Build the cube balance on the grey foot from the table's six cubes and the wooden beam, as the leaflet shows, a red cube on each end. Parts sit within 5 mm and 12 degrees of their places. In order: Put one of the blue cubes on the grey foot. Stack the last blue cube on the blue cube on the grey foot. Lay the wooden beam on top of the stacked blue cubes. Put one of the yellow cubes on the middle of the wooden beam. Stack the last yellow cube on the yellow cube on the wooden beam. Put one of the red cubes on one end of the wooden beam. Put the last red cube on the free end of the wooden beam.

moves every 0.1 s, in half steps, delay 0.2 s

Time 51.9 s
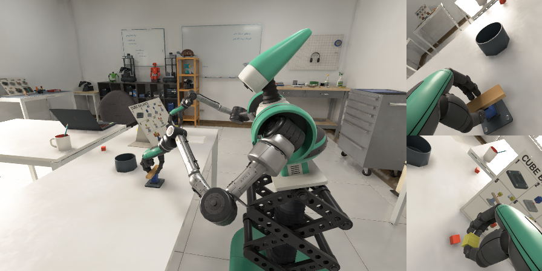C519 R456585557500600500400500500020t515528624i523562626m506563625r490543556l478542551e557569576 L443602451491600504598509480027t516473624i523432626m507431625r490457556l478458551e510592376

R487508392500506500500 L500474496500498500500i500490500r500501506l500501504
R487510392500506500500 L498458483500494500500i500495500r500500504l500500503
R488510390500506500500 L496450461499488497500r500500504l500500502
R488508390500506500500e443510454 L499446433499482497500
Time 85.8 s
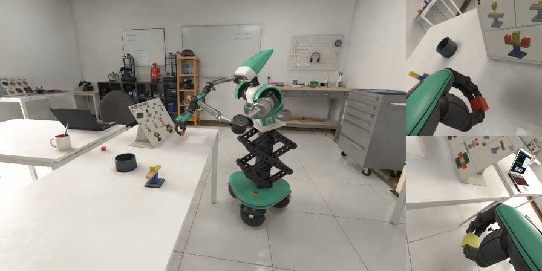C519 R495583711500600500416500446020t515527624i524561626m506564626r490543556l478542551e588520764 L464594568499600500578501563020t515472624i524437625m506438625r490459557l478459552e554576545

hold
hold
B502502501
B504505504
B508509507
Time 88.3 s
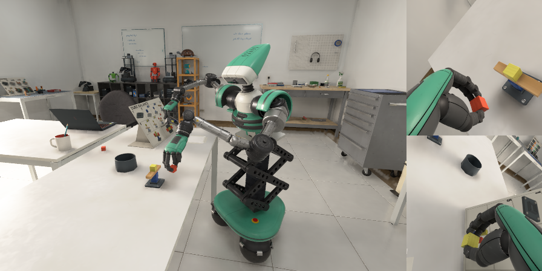C519 R445583582500600500441500420020t515527625i524561626m506563625r490543556l478542551e513520665 L468594439500600500550500586020t514472624i524437625m507437626r490457556l478458551e560576449

B540548539
B540547538
B539545536
B537543535
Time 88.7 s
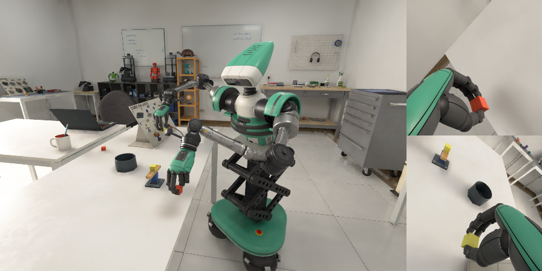C519 R439583540500600500450500413020t515527625i524561626m506563625r490543556l478542551e497520630 L478595400500600500540500592020t514472624i524437625m507437626r490457556l478458551e568576421

B535542534
B533539532
B531536529
B529533527
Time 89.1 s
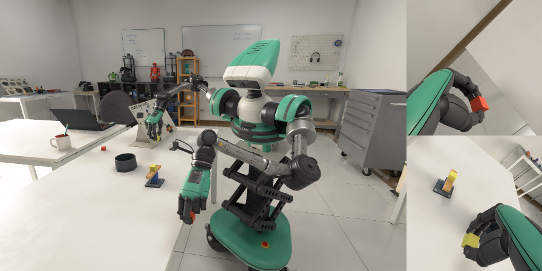C519 R438583502500600500459500409020t515527625i524561626m506563625r490543556l478542551e487520598 L491595367500600500531500595020t514472624i524437625m507437626r490457556l478458551e579576397

B527531524
B524527522
B521524519
B518520517
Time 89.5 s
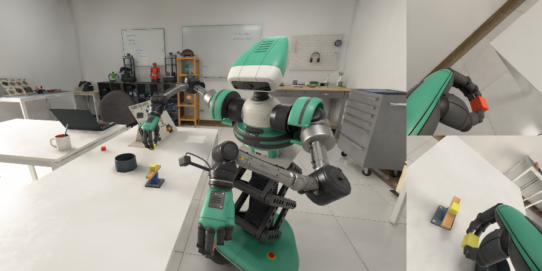C519 R440583473500600500466500406020t515527625i524561626m506563625r490543556l478542551e481520572 L503595342500600500523500597020t514472624i524437625m507437626r490457556l478458551e588576378

B514516514
B511512511
B508509507
B505506504
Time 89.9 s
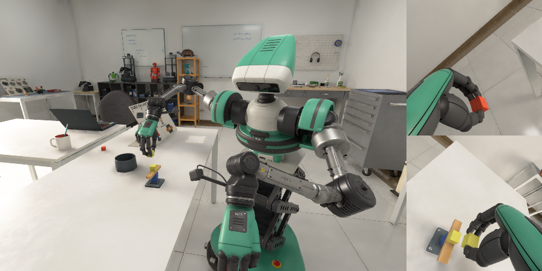C519 R443583454500600500471500404020t515527625i524561626m506563625r490543556l478542551e479520555 L512595327500600500518500598020t514472624i524437625m507437626r490457556l478458551e595576368

hold
hold
hold
hold
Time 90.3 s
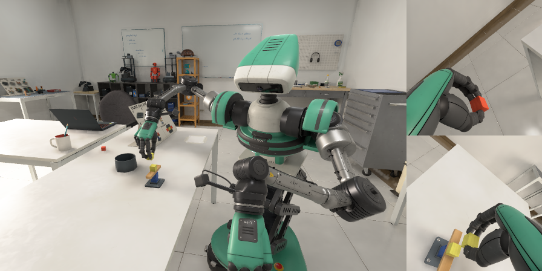C519 R444583449500600500472500404020t515527625i524561626m506563625r490543556l478542551e478520550 L515595322500600500517500599020t514472624i524437625m507437626r490457556l478458551e598576364

hold
R505512503
R511526509
R513532510
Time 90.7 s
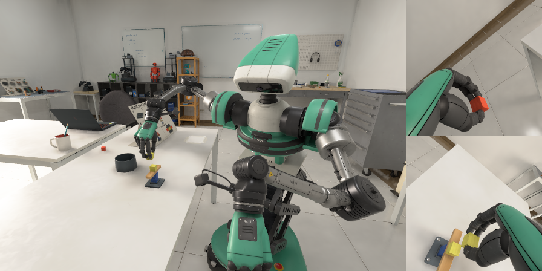C519 R443583449500600500472500404020t515527625i524561626m506563625r490543556l478542551e478520550 L515594323500600500517500599020t514472624i524437625m507437626r490457556l478458551e597576364

R512526507500502500500
R507514504
hold
hold
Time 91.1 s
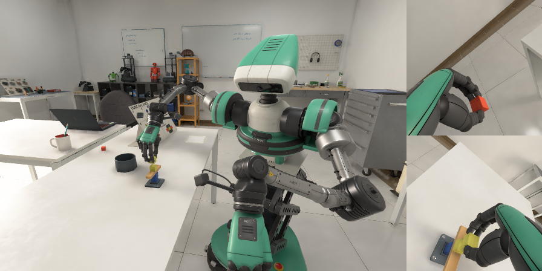C519 R446589450500600500472500404020t515527625i524561626m506563625r490543556l478542551e479519551 L515594323500600500517500599020t514472624i524437625m507437626r490457556l478458551e597576364

R500500500 Lt502488497m499507497
R499504502
R499508502
R499510502
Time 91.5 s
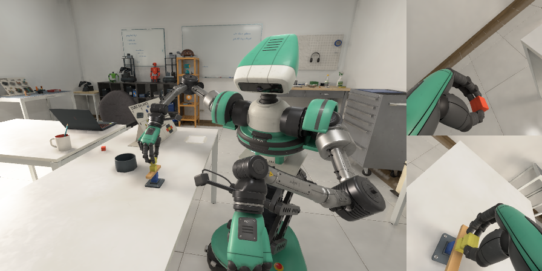C519 R446589451500600500471500404020t515527625i524561626m506563625r490543556l478542551e480518551 L515594323500600500517500599020t515472624i524437625m507438626r490457556l478458551e597576364

R500510500
R500508500
hold
R500502500
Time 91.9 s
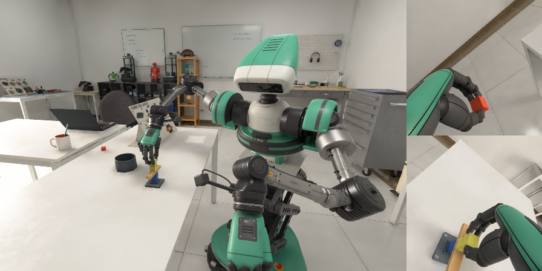C519 R446591451500600500471500404020t515527625i524561626m506563625r490543556l478542551e479519551 L515594323500600500517500599020t515472624i524437625m506438625r490457556l478458551e597576364

R500504500
hold
R502504501
R500500500
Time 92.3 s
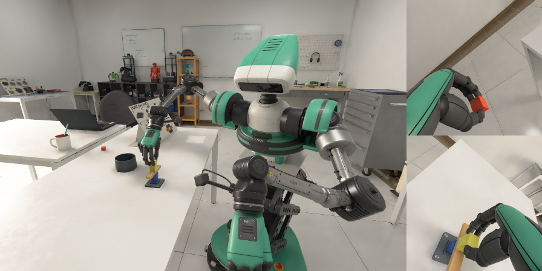C519 R446592451500600500471500404020t515527625i524561626m506563625r490543556l478542551e479519550 L515594323500600500517500599020t515472624i524437625m506438625r490457556l478458551e597576364

hold
hold
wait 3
R502500501t502507498i499494498m500498499 L485498526500510500500
Rt500502500i500499500m500499500 L468498553500520500500t500488497m500506498
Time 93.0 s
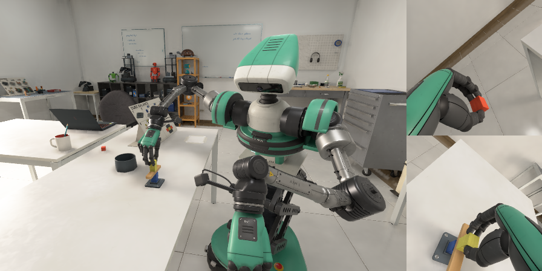C519 R446592451500600500471500404020t515527625i524561626m506563625r490543556l478542551e479519550 L515594323500600500517500599020t515472624i524437625m506438625r490457556l478458551e597576364

Rt500499500i500501500m500501500 L452500581500526500500
R499500502t500499500i500502500m500502500 L445500593500528500500
Rt500499500i500502500m500503500 L440498602500528500500
Rt500498500i500503500m500503500 L440498602500530500500e463504513
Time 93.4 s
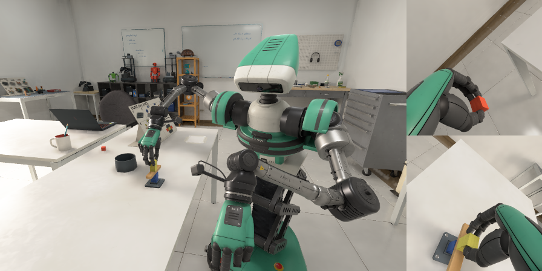C519 R446592451500600500471500404022t515525625i524562626m506564626r490543556l478542551e479519550 L508594334500600500530500595020t514472624i524437625m507437626r490457556l478458551e595578365

Rt500494500i500509500m500506500r500499502l500499501 L440498599502530501500
R500496500t500490500i500513500m500511500r500500504l500498505 L440498599502530501500
R500488500t501487499i500516499m500515500r500499504l500499504 L441498600502528501500
R497476501t501489499i500513499m500513500r500497504l501498504 L441498600500530500500
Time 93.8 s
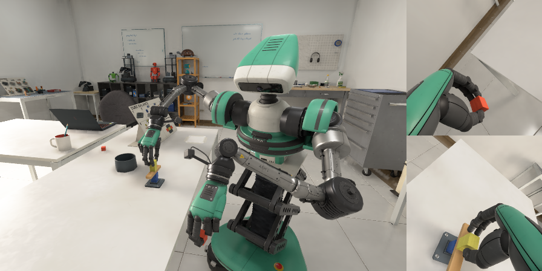C519 R446592451500600500471500404033t514521625i524569626m506570625r490542557l478541551e479519550 L496594355500600500549500587020t514472624i524437625m507437626r490457556l478458551e588579369

R482468511500508500500r500498504l501499504 L441498600500530500500e452494521
R461468520500516500500t500498500r500499505l501499504 L441498600500530500500e454476513
R434478532500526500500 L441498600501528503500e452474516
R412490542500532500500 L440498599501530503500e449484529
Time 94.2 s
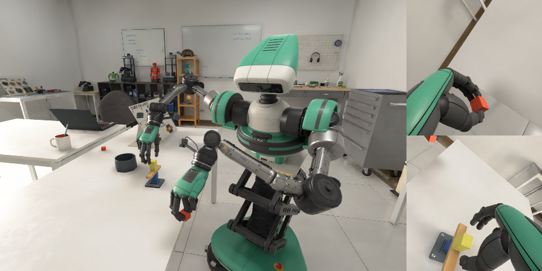C519 R443587452500600500468500405060t515509624i524584625m506584625r490540563l479539557e480518551 L483594375501600500566500575020t514472624i524437625m507437626r490457556l478458551e577580374

R402498548500536500500 L439500601502530501500e446492539
R402502548500538500500 L442500598500528500500e445490540
R402504548500538500500 L454498582500524500500
R404506549499536502500 L467498559501520503500
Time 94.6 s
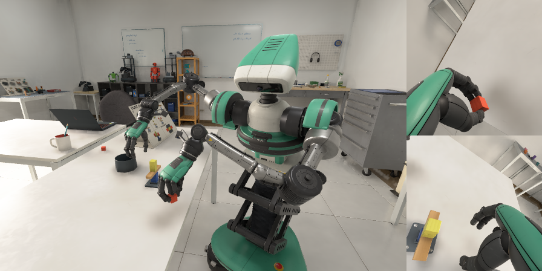C519 R426586461500600500448500415060t515509624i524584625m506585625r490540566l479539559e481516551 L471594396500600500580500560020t514472624i524437625m507437626r490457556l478458551e567576379

R405508547499536502500 L482498531501512503500
R405510547501536503500 L494500510
R403510546502538501500e473512478
R403514546502538501500e470518476
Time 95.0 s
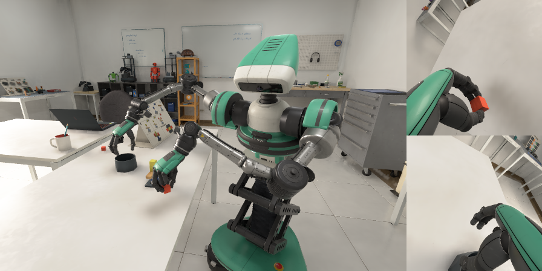C519 R406587471501600500428500431060t515509624i524584625m506585625r490540566l479539559e479518549 L465594406500600500587500550020t514472624i524437625m507437626r490457556l478458551e560574385

R404516545499538502500e467528477
R404520545499536502500e465540476
R408520542501534503500
R413526541502534501500
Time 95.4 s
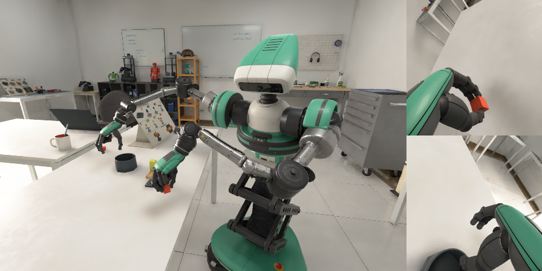C519 R386591480501600500412501452060t515509624i524584625m506585625r490540566l479539559e473522545 L465594406500600500587500550020t514472624i524437625m507437626r490457556l478458551e560574385

R418528539501534503500e467518456
R424534538501532503500e467496440
R431532528501528503500e467492431
R446536518499524502500
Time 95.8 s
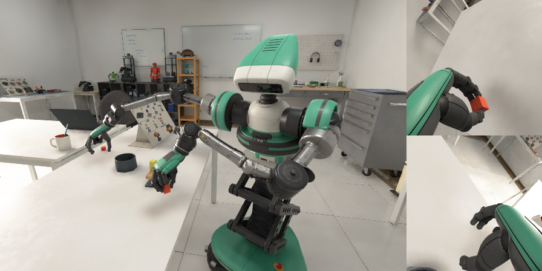C519 R369596489501600500403501474060t515509624i524584625m506585625r490540566l479539559e465530538 L465594406500600500587500550020t514472624i524437625m507437626r490457556l478458551e560574385

R465534510499520502500
R482518504
hold
R500498500
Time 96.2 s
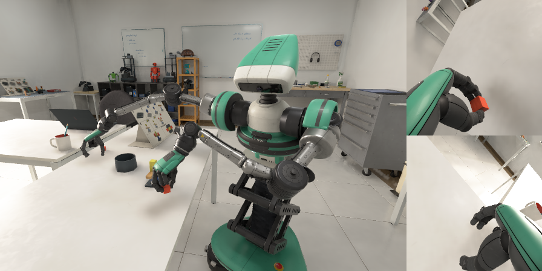C519 R359603494501600500400501490060t515509624i524584625m506585625r490540566l479539559e460530527 L465594406500600500587500550020t514472624i524437625m507437626r490457556l478458551e560574385

hold
B501500499
B505499494
B511499486
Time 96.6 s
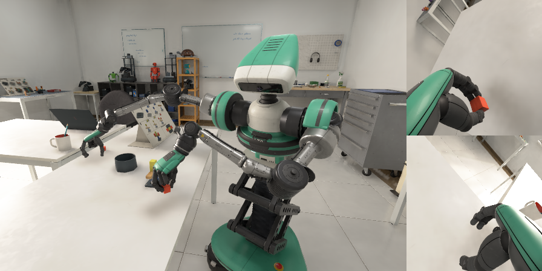C519 R359603494500600500400500490060t515509624i524584625m506585625r490540566l479539559e459530526 L465594406500600500587500550020t514472624i524437625m507437626r490457556l478458551e560574385

B518498478
B524497471
B529496464
B533496459
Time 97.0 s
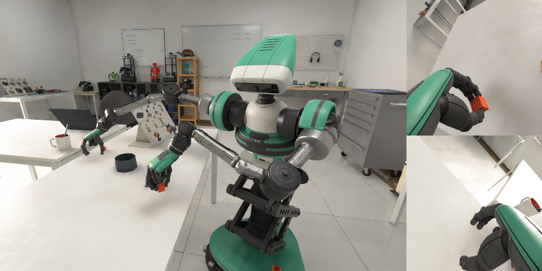C519 R356603500500600500400500495060t515509624i524584625m506585625r490540566l479539559e458530527 L458594408499600500589501546020t514472624i524437625m507437626r490457556l478458551e554574383

B536495455
B537494454
Lt502488497m499507497 B537494453
B537495454
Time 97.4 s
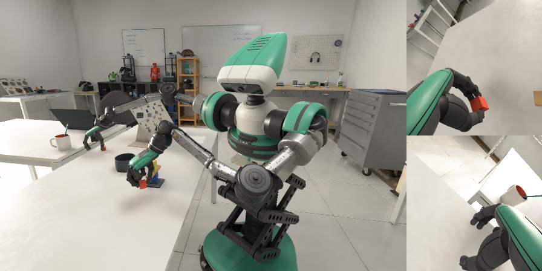C519 R349603518500600500400500507060t515509624i524584625m506585625r490540566l479539559e454530532 L440594414500600500594500535020t514472624i524437625m507437626r490457556l478458551e533574378

B535495457
B531496462
B525497468
B520498475
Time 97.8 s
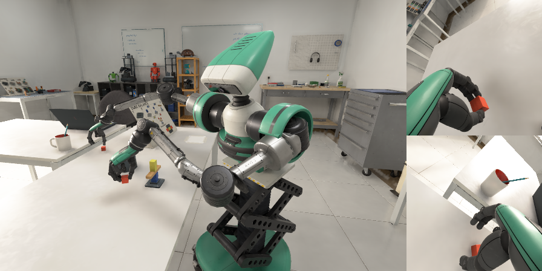C519 R344603537500600500402500519060t515509624i524584625m506585625r490540566l479539559e450530539 L421594423500600500597500523020t515472624i524437625m506438625r490457556l478458551e508574376

B513498484
B507499492
hold
hold
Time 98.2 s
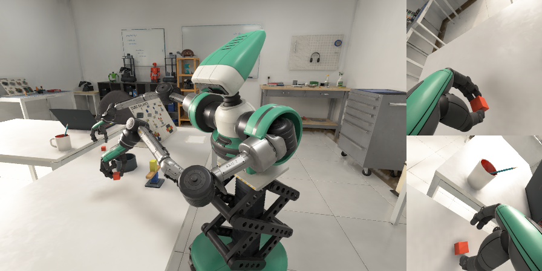C519 R342603548500600500403500525060t515509624i524584625m506585625r490540566l479539559e448530543 L412594429500600500599500517020t515472624i524437625m506438625r490457556l478458551e494574376

hold
hold
hold
R523494488500492500500 L513494477
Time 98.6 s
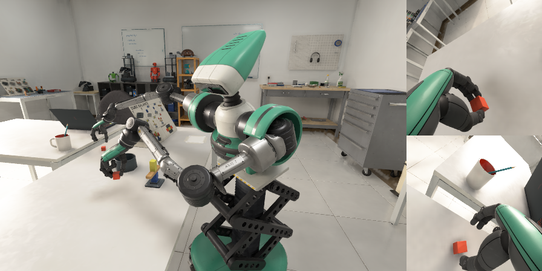C519 R343603548500600500403500525060t515509624i524584625m506585625r490540566l479539559e448530543 L412594429500600500599500517020t515472624i524437625m506438625r490457556l478458551e494574376

R547486474500484500500 L528488454
R561482461500480500500e559490554 L538484436t500488497i500505499m500506498
R564482456500480500500e552474538 L539484435
R570486452500480500500e552456527 L538484428
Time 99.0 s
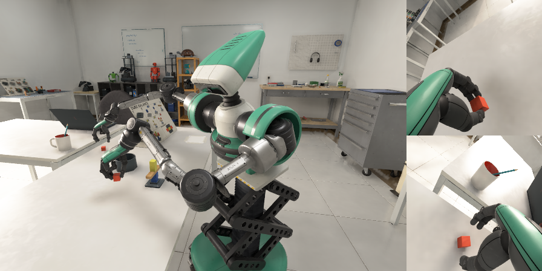C519 R348602544500600500402500518060t515509624i524584625m506585625r490540566l479539559e452529548 L415593423499600500599501517020t515472624i524437625m506438625r490457556l478458551e496575372

R579484448501476498500e556450522 L543482419
R588482446501474498500 L544482422
R589480444501474498500 L538484436
R590482445499476497500 L525490459
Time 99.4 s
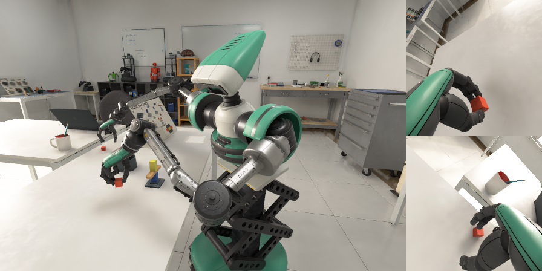C519 R362599534499600500400499503060t515509624i524584625m506585625r490540566l479539559e463522554 L423590408499600500599501517020t514472624i524437626m506437626r490457556l478458551e504577361

R589484444499476497500 L511496481
R587482443499474497500e554454498
R587482443499474497500 L500500500
R588482442499474497500
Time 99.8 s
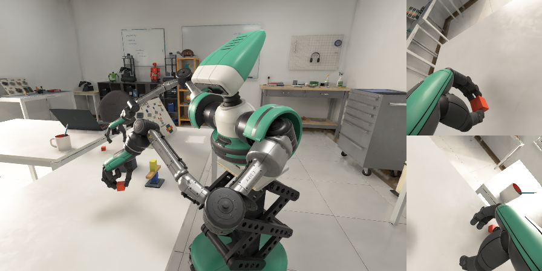C519 R380595522499600500401499485060t515509624i524584625m506585625r490540566l479539559e474511555 L428588401499600500599501517020t514472624i524437626m506437626r490457556l478458551e510578354

R588482442501474498500
R588480442501474498500
R588482442499474497500
R580484447499476497500
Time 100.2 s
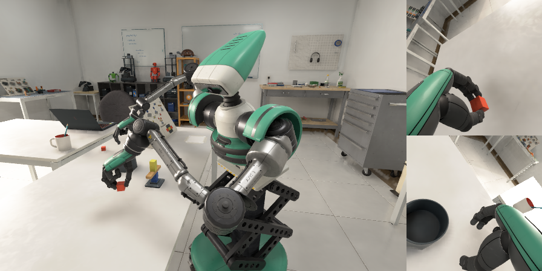C519 R397591510499600501405500468060t515509624i524584625m506585625r490540566l479539559e485504555 L428588401500600500599500517020t514472624i524437626m506437626r490457556l478458551e510578354

R563488457498478499500e539512517
R541490472498484499500e526520519
R519496486e511516513
R506500497501498498500e502508505
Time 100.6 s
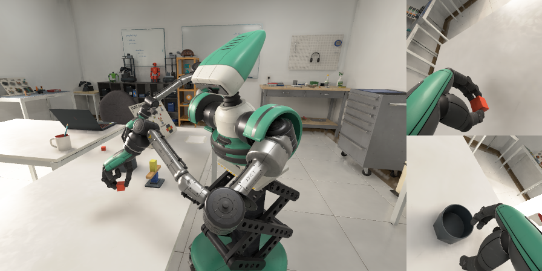C519 R412588500499600500412499453060t515509624i524584625m506585625r490540566l479539559e495503556 L428588401500600500599500517020t514472624i524437626m506437626r490457556l478458551e510578354

hold
hold
B499499498
B497495492
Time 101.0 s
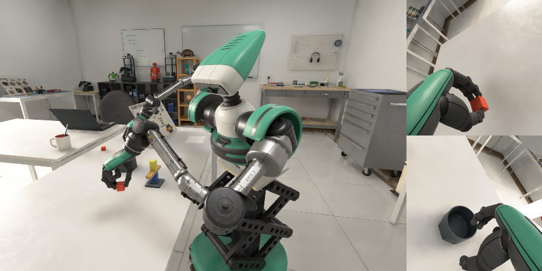C519 R413587499500600500413500451060t515509624i524584625m506585625r490540566l479539559e497505558 L428588401500600500599500517020t514472624i524437626m506437626r490457556l478458551e510578354

B493489484
B488483474
B483477465
Lt502489497i499506498 B479472456
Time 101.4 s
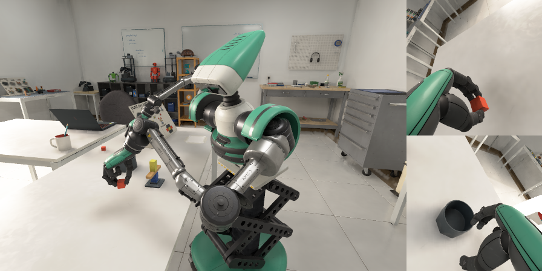C519 R415587506500600501411500454060t515509624i524584625m506585625r490540566l479539559e499505561 L426588407500600500599500514020t514472624i524437626m506437626r490457556l478458551e508578357

B476468449
B473464442
B470460437
B467458433
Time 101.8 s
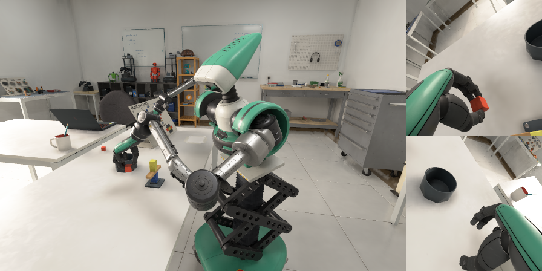C519 R424587538500600500406500466060t515509624i524584625m506585625r490540566l479539559e513505580 L423588438500600500600500501020t515472624i524437625m506438626r490457556l478458551e498578376

B466457431
B466456430
B466456430
B467457432
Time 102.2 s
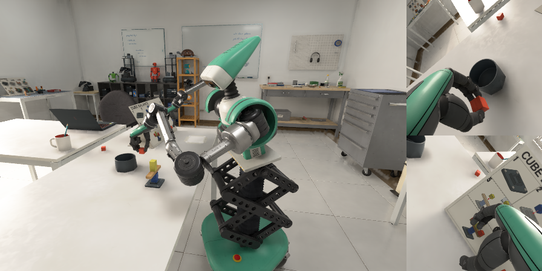C519 R445587581500600500401500484060t515509624i524584625m506585625r490540566l479539559e539505605 L425588484500600500598500482020t515472624i524437625m506438626r490457556l478458551e487578408

B468459435
B471462439
B474465445
B478469452
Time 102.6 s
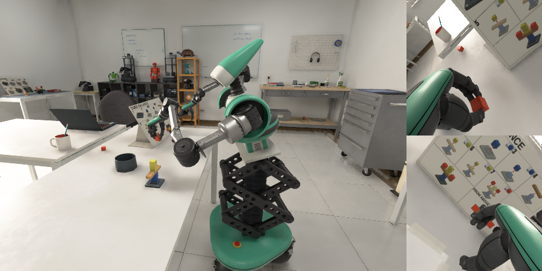C519 R473588620500600500400500503060t515509624i524584625m506585625r490540566l479539559e571505626 L435588529500600500593500464020t515472624i524437625m506438626r490457556l478458551e482577442

B481474460
B485480469
B490486478
B495492488
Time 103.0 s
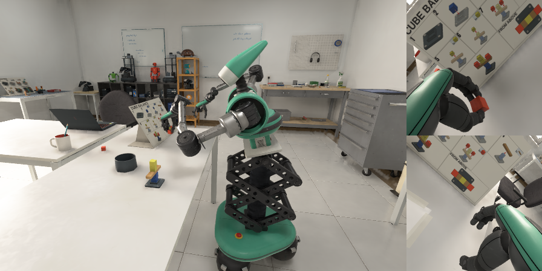C519 R497588644500600500401500516060t515509624i524584625m506585625r490540566l479539559e597505637 L448588558500600500588500452020t515472624i524437625m506438626r490457556l478458551e483577468

hold
hold
hold
hold
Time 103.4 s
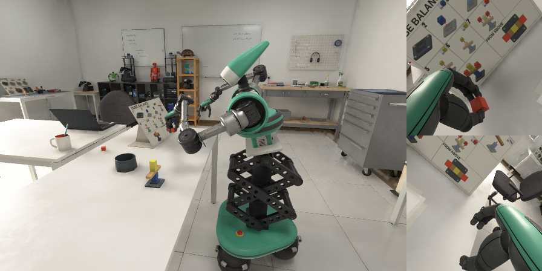C519 R503587648500600500402500519060t515509624i524584625m506585625r490540566l479539559e605505640 L451588564500600500586500450020t515472624i524437625m506438626r490457556l478458551e484577475

hold
hold
hold
L498500471500496500500
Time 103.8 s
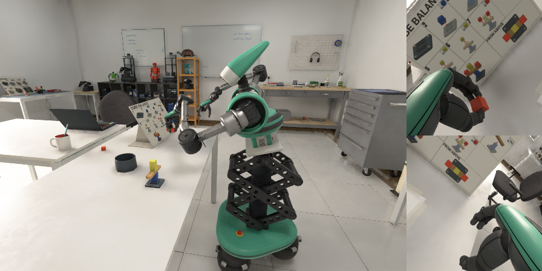C519 R503587648500600500402500519060t515509624i524584625m506585625r490540566l479539559e604505640 L451588564500600500586500450020t515472624i524437625m506438626r490457556l478458551e483577475

L494502441500494500500
L492502413500492500500
L491504398500492500500
L490504391500490500500
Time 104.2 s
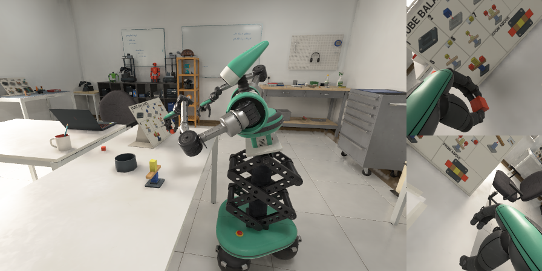C519 R503587648500600500402500519060t515509624i524584625m506585625r490540566l479539559e604505640 L450588556500600500588501452020t515472624i524437625m506438626r490457556l478458551e484578471

L489504388498490499500
L491504389498490499500e543490407
L491506389498490499500e548482406
L490506391500490500500
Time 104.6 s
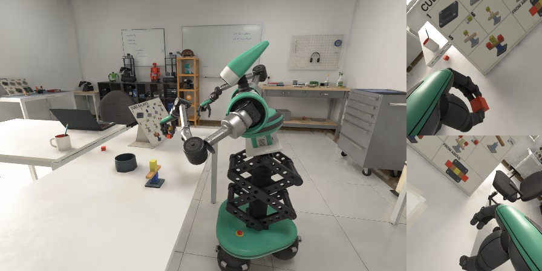C519 R503587648500600500402500519060t515509624i524584625m506585625r490540566l479539559e604505640 L448589534499600500591501458020t515472624i524437625m506438626r490457556l478458551e491580453

L490506391499492497500
L493506390499492497500
L493506390498490499500
L495506390500490500500
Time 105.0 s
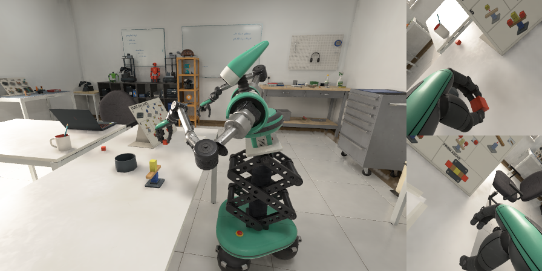C519 R503587648500600500402500519060t515509624i524584625m506585625r490540566l479539559e604505640 L446590512500600500593500464020t515472624i524437625m506438626r490457556l478458551e502576434

L495508390500490500500
L495508390498490499500
L497510391499490497500
L499510392501490498500e581340465
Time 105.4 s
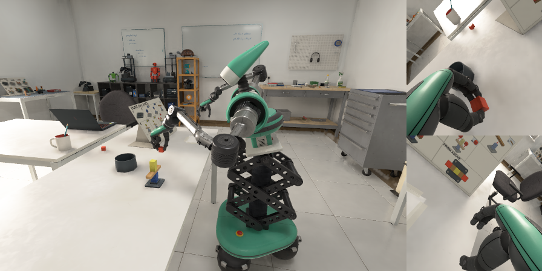C519 R503587648500600500402500519060t515509624i524584625m506585625r490540566l479539559e604505640 L444592489500600500596500470020t515472624i524437625m506438626r490457556l478458551e517565418

L501510395500490500500e571346487
L504506411500490500500
L507506435500492500500
L504506463
